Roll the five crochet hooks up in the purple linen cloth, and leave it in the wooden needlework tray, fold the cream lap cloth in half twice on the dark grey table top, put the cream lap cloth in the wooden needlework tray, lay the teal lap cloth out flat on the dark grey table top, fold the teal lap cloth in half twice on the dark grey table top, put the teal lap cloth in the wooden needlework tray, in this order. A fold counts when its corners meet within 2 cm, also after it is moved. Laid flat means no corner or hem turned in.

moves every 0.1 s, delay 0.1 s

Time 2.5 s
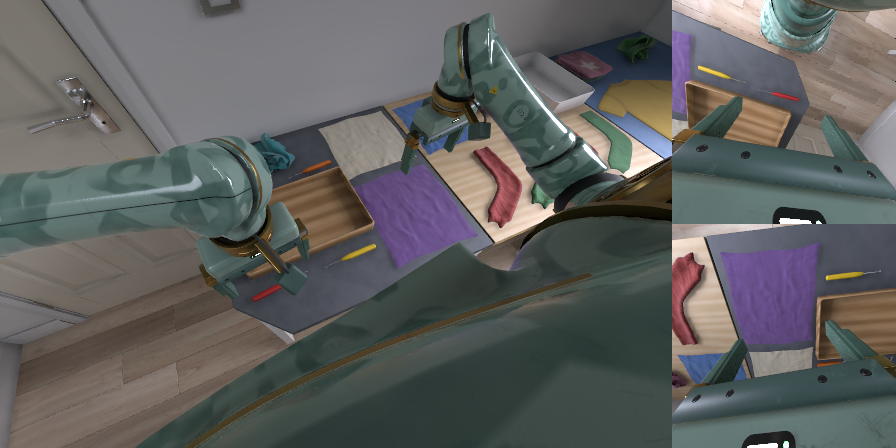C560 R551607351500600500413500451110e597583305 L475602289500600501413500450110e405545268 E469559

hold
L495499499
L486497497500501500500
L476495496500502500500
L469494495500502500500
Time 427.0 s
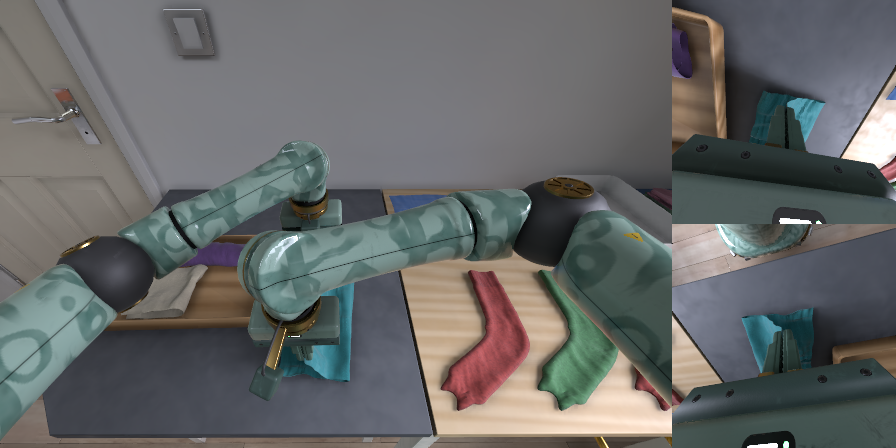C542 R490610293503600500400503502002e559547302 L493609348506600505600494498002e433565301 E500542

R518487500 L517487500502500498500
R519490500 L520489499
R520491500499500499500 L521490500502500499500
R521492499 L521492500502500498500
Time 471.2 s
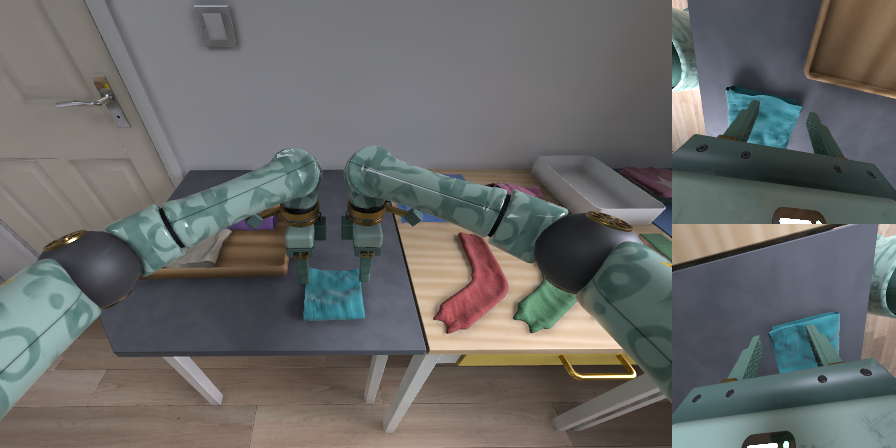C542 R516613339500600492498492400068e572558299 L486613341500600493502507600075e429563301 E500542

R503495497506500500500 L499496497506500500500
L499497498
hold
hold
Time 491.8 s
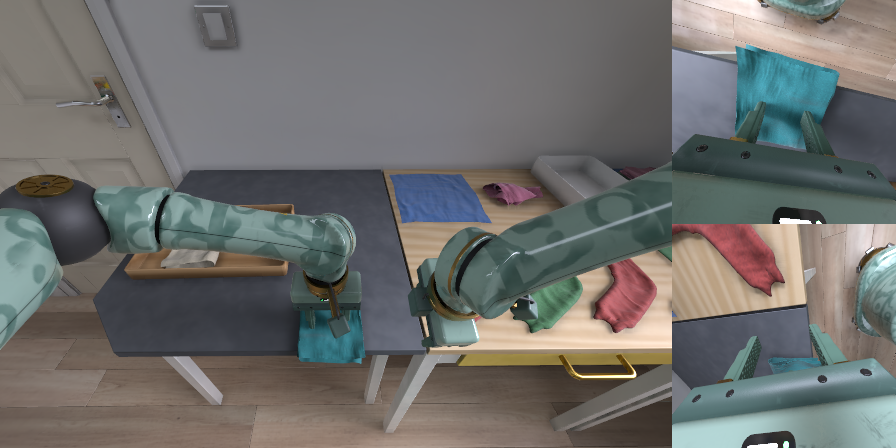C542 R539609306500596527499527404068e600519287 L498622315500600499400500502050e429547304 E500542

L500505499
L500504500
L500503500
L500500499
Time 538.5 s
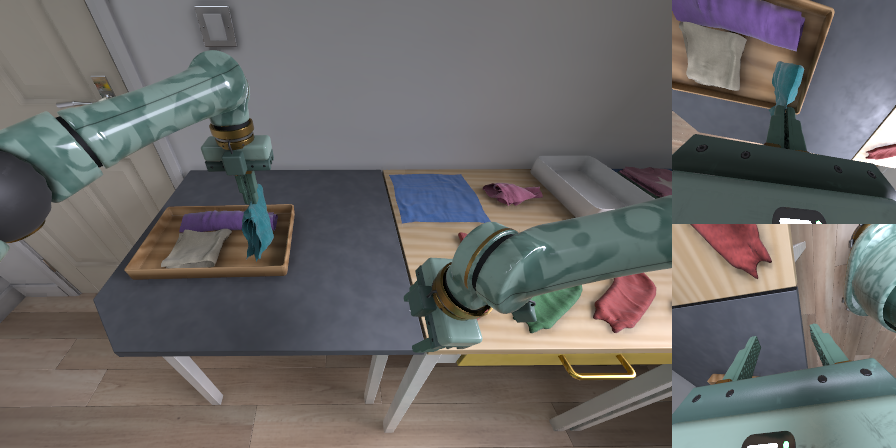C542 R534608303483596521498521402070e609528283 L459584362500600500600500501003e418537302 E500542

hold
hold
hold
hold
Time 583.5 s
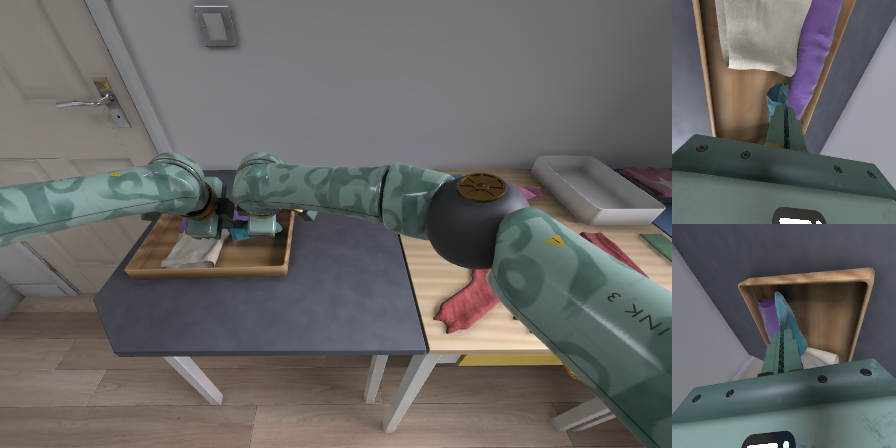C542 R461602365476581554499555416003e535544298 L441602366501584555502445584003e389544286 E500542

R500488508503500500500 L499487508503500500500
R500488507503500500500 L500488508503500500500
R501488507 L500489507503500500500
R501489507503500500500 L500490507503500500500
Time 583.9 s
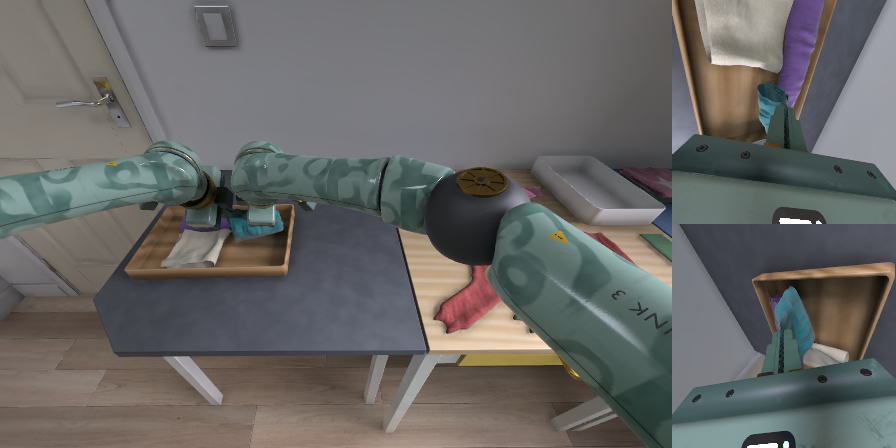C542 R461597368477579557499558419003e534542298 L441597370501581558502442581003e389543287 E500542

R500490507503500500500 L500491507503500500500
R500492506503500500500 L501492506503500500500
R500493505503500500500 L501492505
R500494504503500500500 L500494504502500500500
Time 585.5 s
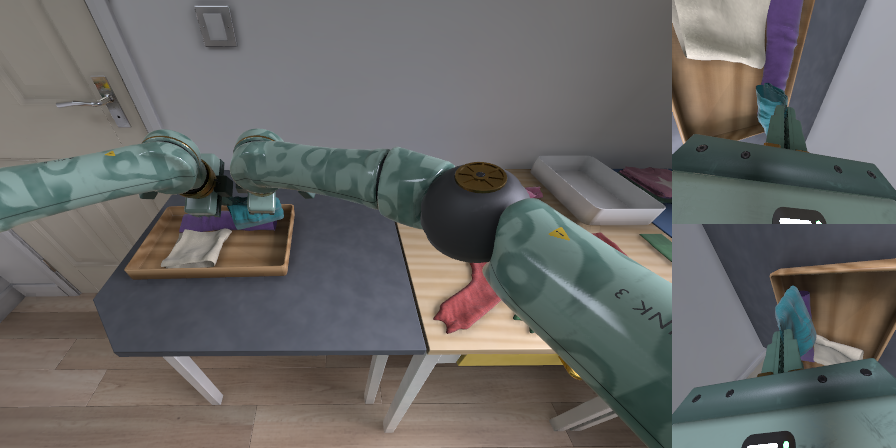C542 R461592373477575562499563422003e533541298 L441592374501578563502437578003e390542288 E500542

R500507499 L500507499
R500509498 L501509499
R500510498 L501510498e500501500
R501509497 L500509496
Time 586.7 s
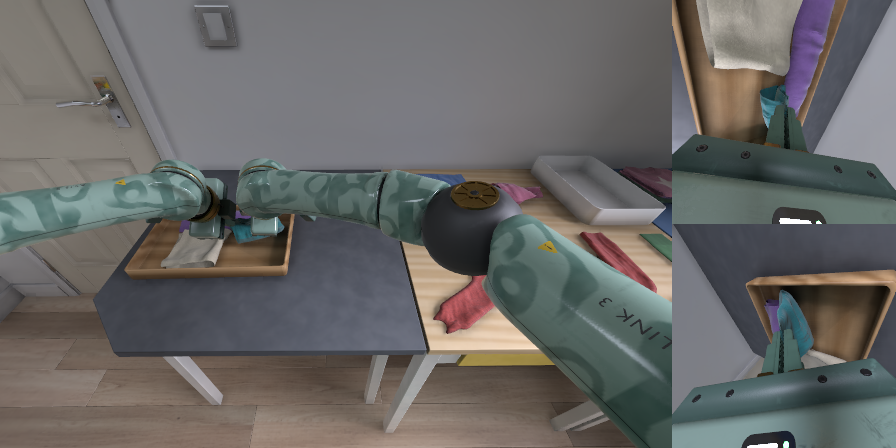C542 R462604368477578558499560420003e534546298 L441604369501580560501440580003e389545287 E500542

R499508491497500500500 L500508492497500500500
R500508491497500500500 L500508491497500500500
R500508492497500500500 L500508491497500500500
R500508492497500500500 L500508491497500500500
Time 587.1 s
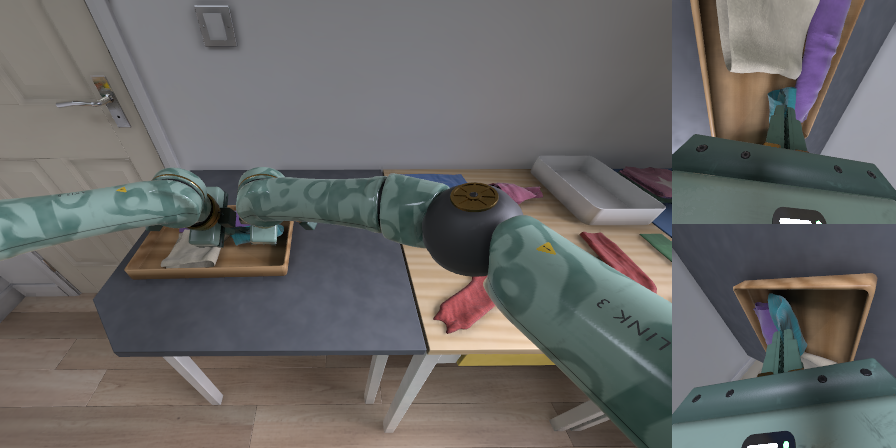C542 R461608364477580555499556417003e535546298 L441608365501583556501444583003e388546286 E500542

R500508491497500500500 L500508492497500500500
R500508492498500500500 L501508492497500500500
R500508492498500500500 L501508492497500500500
R500508492497500500500 L500508492497500500500
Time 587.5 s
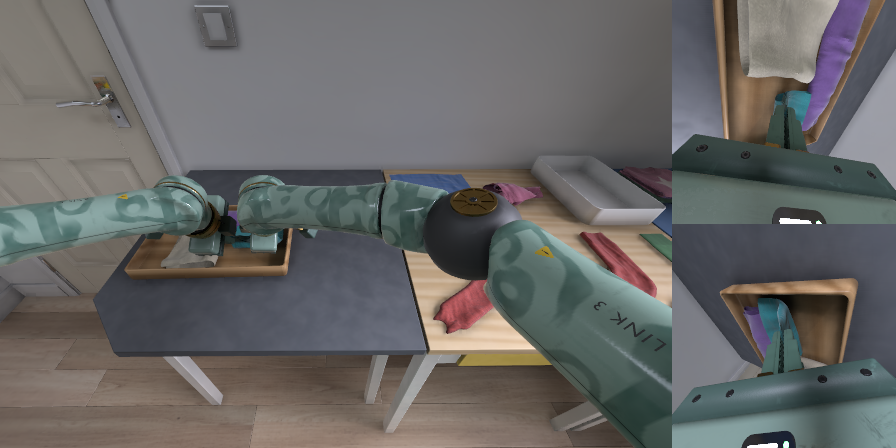C542 R461611361477582552499553415003e535548298 L441611362501585553501447585003e388548285 E500542

R500509491497500500500 L500508491
R500508492497500500500 L500508491498500500500
R500508492497500500500 L500508492497500500500
R501508492497500500500 L500507492497500500500
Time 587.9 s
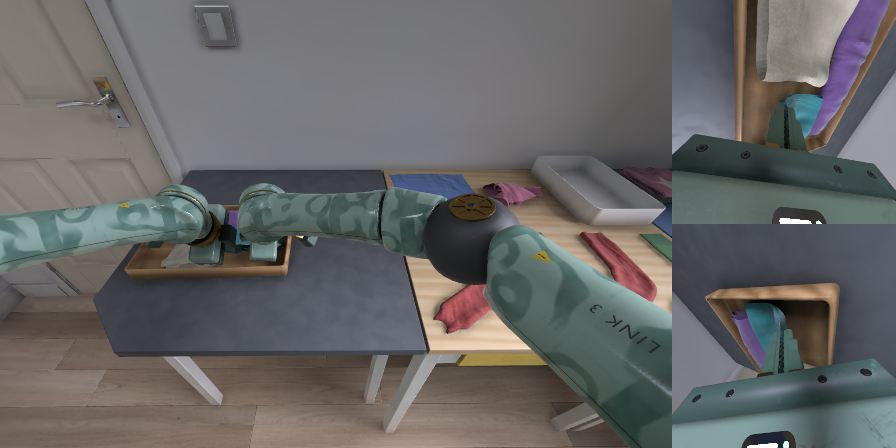C542 R461615357477584548499549413003e536550298 L441615359501587549501451587003e388549285 E500542

R501507493497500500500 L501507493497500500500
R500507494 L500506493497500500500
R500506494498500500500 L500506494
R500506494498500500500 L500506495498500500500
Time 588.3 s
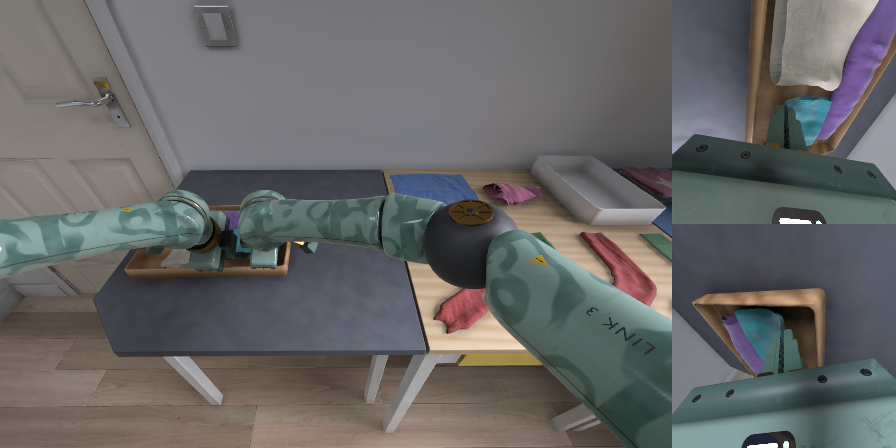C542 R461619355476586545499546411003e536551298 L441618356501589546501454589003e387550285 E500542

R500504496 L500505496
R500503497499500500500 L500503496499500500500
hold
R500500499 L500500499
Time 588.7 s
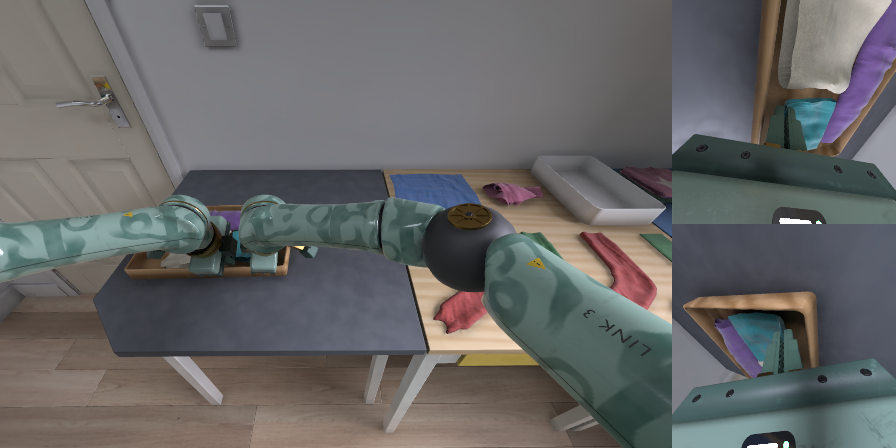C542 R461621353476587543499544410003e536553298 L441620354501590544501456590003e387550284 E500542

hold
hold
R501499501500500500511 L500499501500500500511
R501498502 L500498502
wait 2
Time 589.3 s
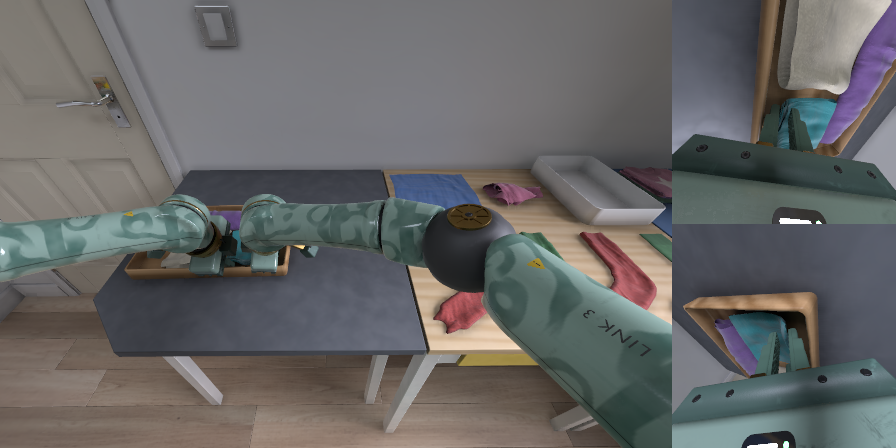C542 R461620354476587543499544410014e536553298 L441620355501590544501456590014e388550285 E500542

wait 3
R500498499 L501498499
R501496498 L501496498
R502494497 L500494497
R502493497 L500493496
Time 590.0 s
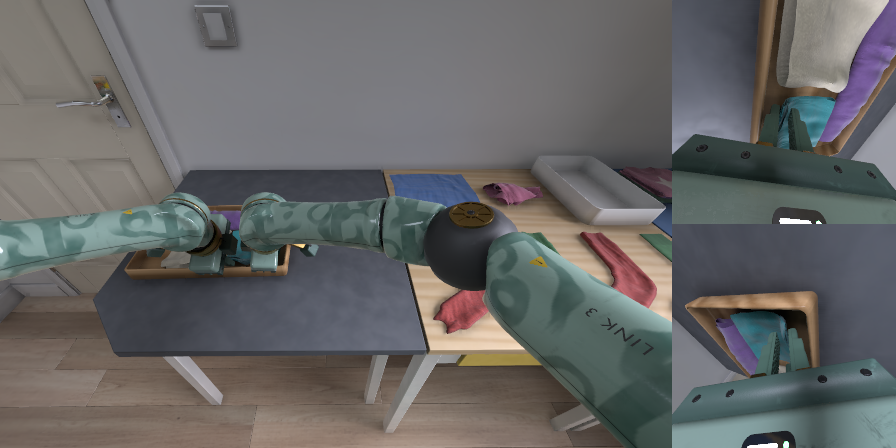C542 R461620353476587543499544410014e536552298 L441619355501590544501456590014e387550285 E500542

R501493496 L500493496
R501494496 L500493497
R502493496 L500492497
R502493497e504491502 L500492496
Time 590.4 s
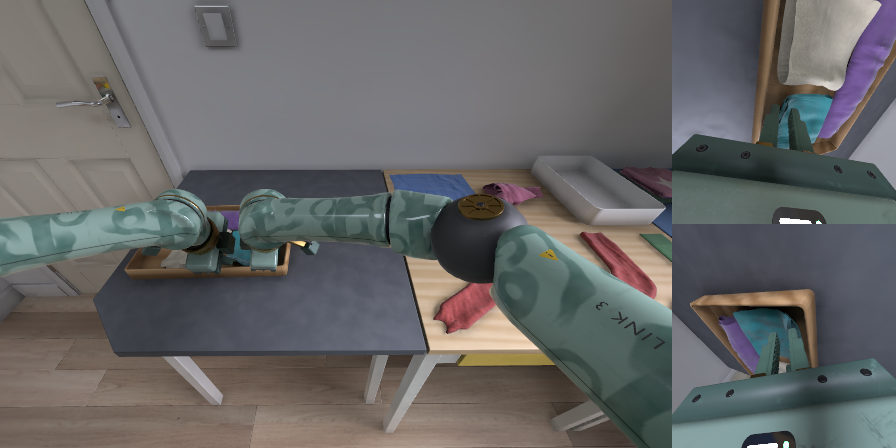C542 R462617352476587543499544410014e538550299 L441616353501590544501456590014e386549284 E500542

R502492497 L500493496
R502492496499500500514 L500493497499500500514
R502491497497500500500 L499491498497500500500
R502490498496500500518 L498489498496500501517
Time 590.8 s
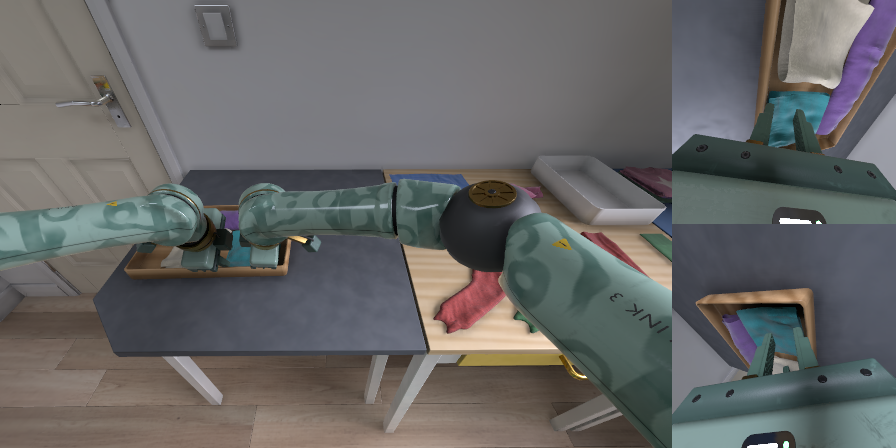C542 R463614350477587542499543410028e540547299 L441613352501590543501457590028e385547283 E500542

R502489499495500500500 L498489499495500500500
R502489499494500500516 L498489500494500500516
R502488499494500500500 L498488500494500500500e504488504
R502489499494500500509 L498488499494500500509
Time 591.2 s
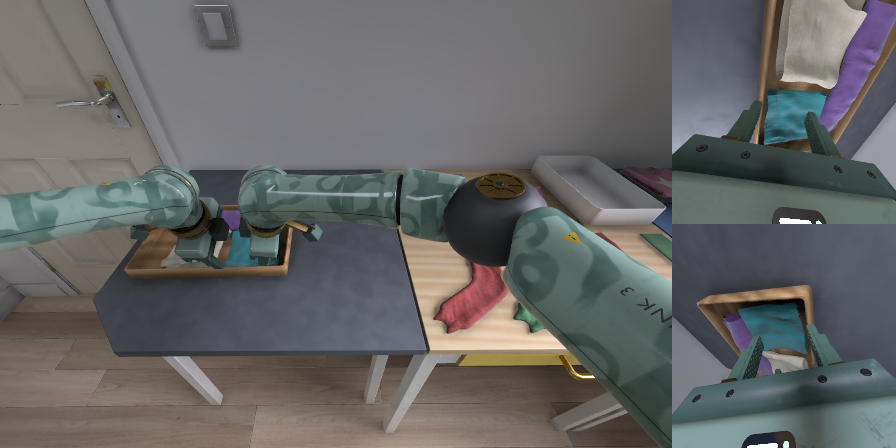C542 R464609350476591535498536407061e540545300 L440609352501593536502464593061e386544284 E500542

R502490499495500500500 L498490499495500500500
R501493499496500500500 L498493499496500500500
R500496500 L499496499
R500498499499500500500
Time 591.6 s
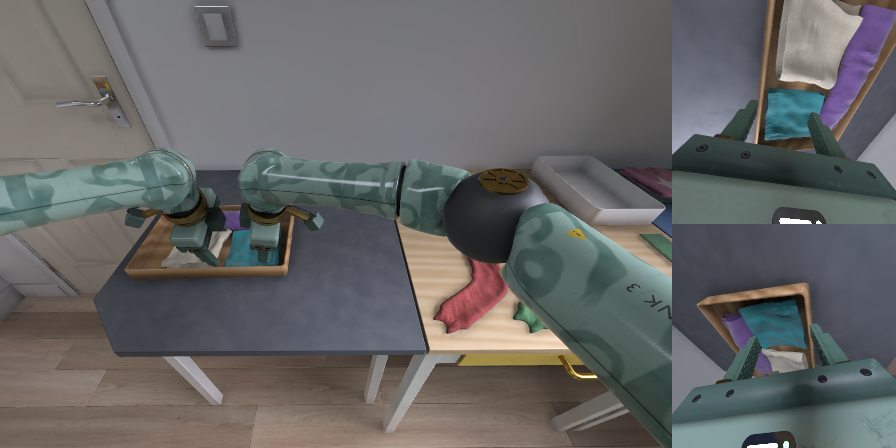C542 R464606350476593529498529404070e540544300 L439605352501596529502471596070e387541285 E500542

hold
hold
R505497496 L499497497499500501500
R511493492499500500500 L498494494
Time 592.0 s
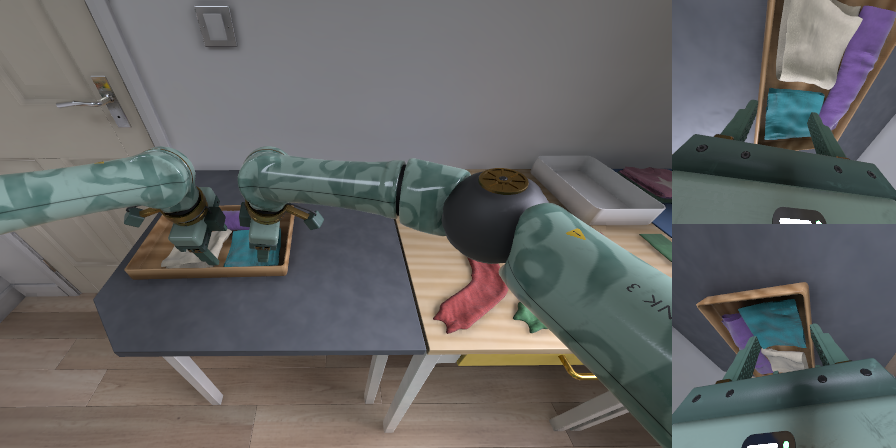C542 R464605350476593528498529404070e540544300 L439605351501596529502471596070e387541285 E500542

R517489488 L497491491499500500500
R520487486498500500500 L495490489498499500500
R522487485497500500500 L495490489497499500500
R523487484497500500500 L495490489497500500500
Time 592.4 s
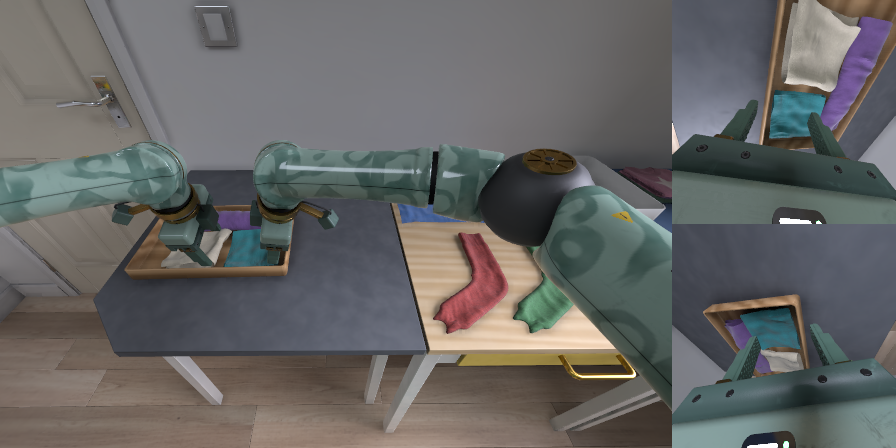C542 R473600344476593526498526404070e552539302 L437601347500597526501474597070e385538283 E500542

R524486484 L495489489498500500500
R524486483497500499503e526484500 L494489488498500500500
R524489483497500498500e523484499 L494489488497500500500
R525491484498500497506 L494490488497500500504
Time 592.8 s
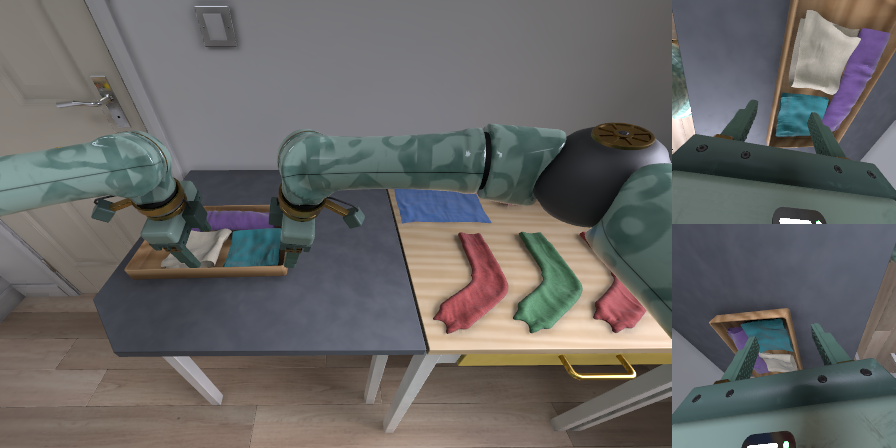C542 R482595338476594524498524403073e561534302 L435597343500597523501477597070e382536280 E500542

R527494484498501496500 L495491487498500500500
R528495484497501496506 L496492486498500500507
R528495483498501496500 L496493485498500500500
R528496484498501495505 L495494485498500500507
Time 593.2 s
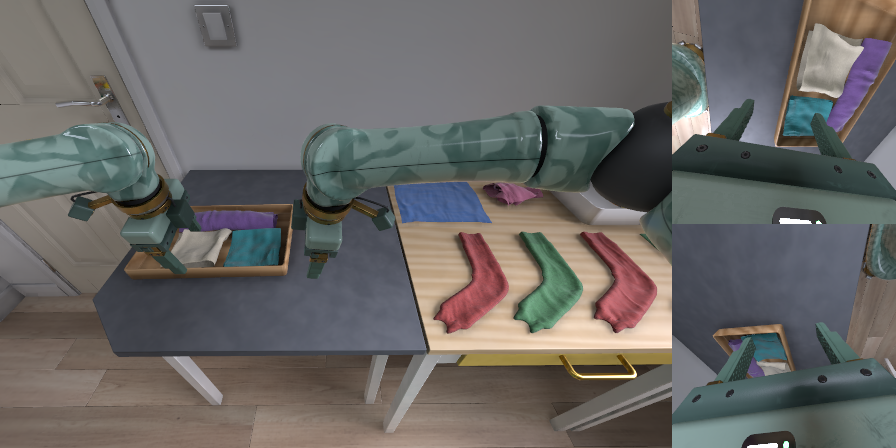C542 R493592330481596521498521402086e571529301 L432593337500598520501480598080e379534277 E500542

R527496484498501495500 L496495485498500500500
R527496484498501495506 L496495484498500500506
R528496483498501495500 L496494485
R528496483498501495505 L496495484498500500507
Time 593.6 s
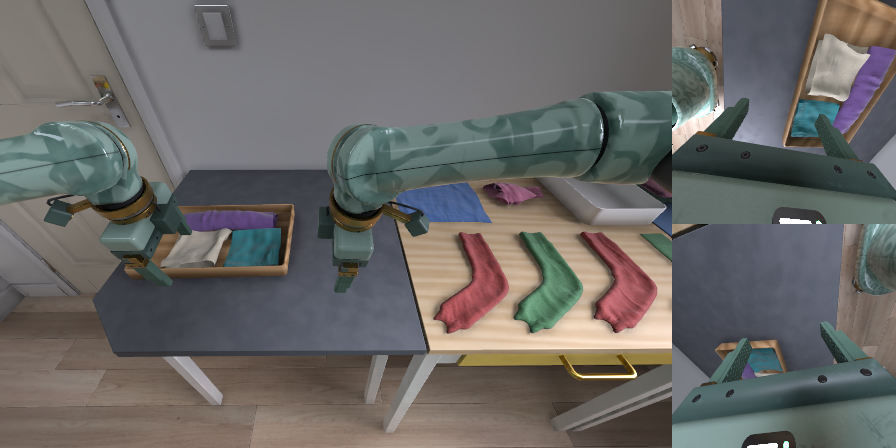C542 R505591323488597519498519402097e579524298 L430591331500598518501482598093e376533273 E500542

R528496484498501495500 L496495484
R527496484498501495506 L496495485498500500506
R527496484498500495500 L495495485
R526496485498501495503 L496495485498500500504
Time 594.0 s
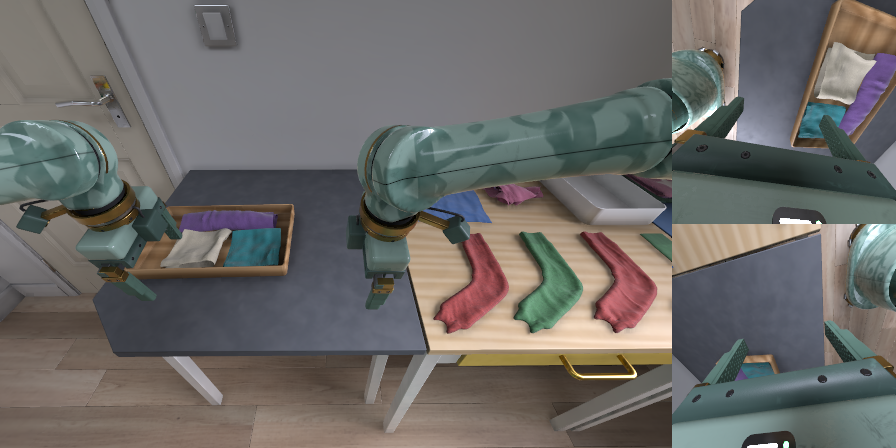C542 R516589316495598517499517401108e587520294 L428589325500599516501484599106e373533269 E500542

R522497487498501496500 L497496488
R517497490498501497500 L497497491
R510498494499500498500 L498498495
hold
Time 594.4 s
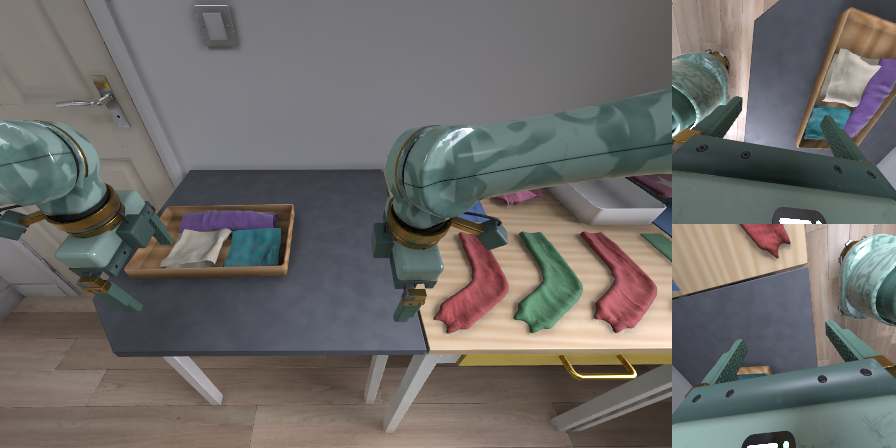C542 R525588311500599514498514401110e594517291 L427588320500599514501486599110e371532265 E500542

hold
hold
hold
hold
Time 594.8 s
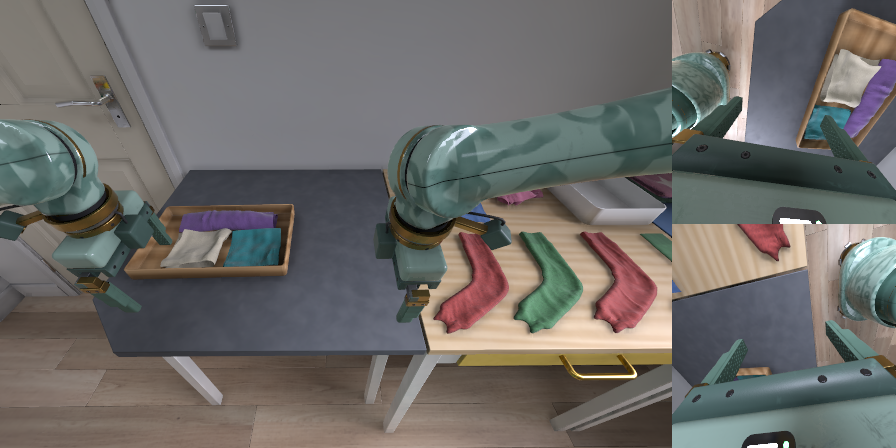C542 R525588311500599514499514401110e594517290 L427588320500599514501486599110e371532265 E500542

hold
hold
hold
hold
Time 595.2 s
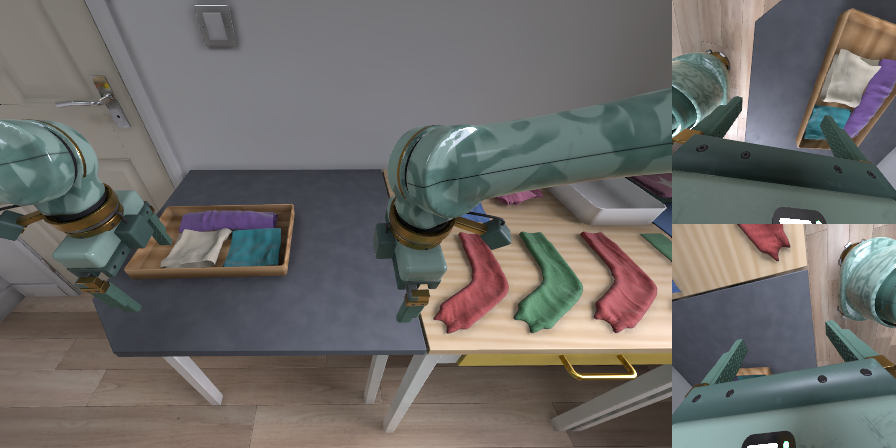C542 R525588311500599514499514401110e594517290 L427588320500599514501486599110e371532265 E500542

hold
hold
hold
hold
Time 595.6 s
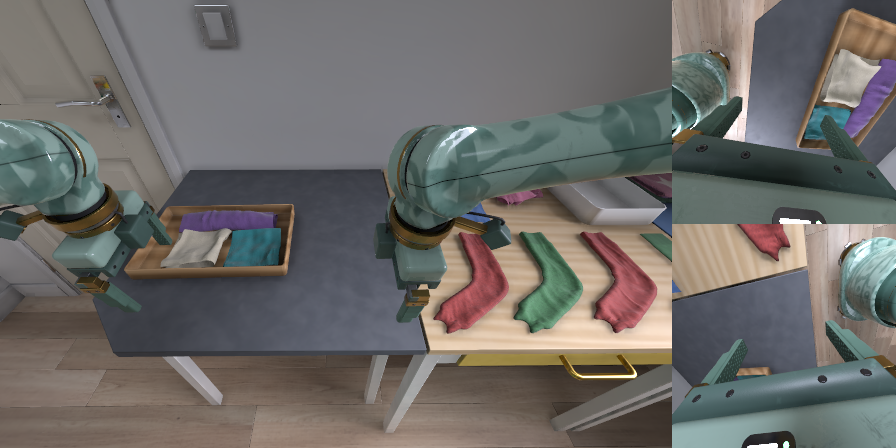C542 R525588311500599514499514401110e594517290 L427588320500599514501486599110e371532265 E500542

done
